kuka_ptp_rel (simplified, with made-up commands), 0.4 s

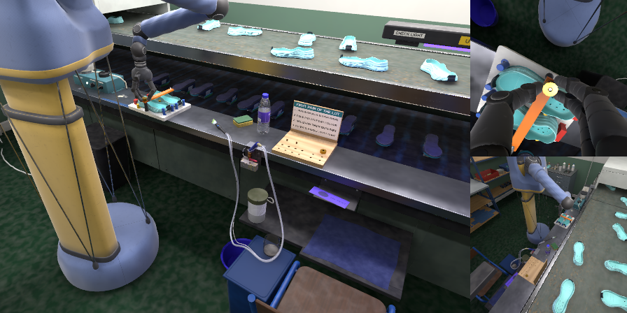R joints 71 32 -113 125 -71 -31 82, 437 -104 855, -2 1 -100, -14 99 1, 18, tips 0 -21 176, 15 19 178, -15 20 178. Torso joints 909. Base. Camera -1010 -1080 1562, 80 24 -55, 30 -96 1

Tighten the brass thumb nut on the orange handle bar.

PTP_REL {A1 0.02, A2 -0.02, A3 0.03, A4 -0.02, A5 -0.03, A6 0.07, A7 0.01}
GRIP(34.3)
SET_thumb({thumb_x 0.0, thumb_y -7.8, thumb_z 0.3})
SET_index({index_x 0.0, index_y 8.0, index_z 0.1})
SET_middle({middle_x 0.0, middle_y 7.6, middle_z 0.2})
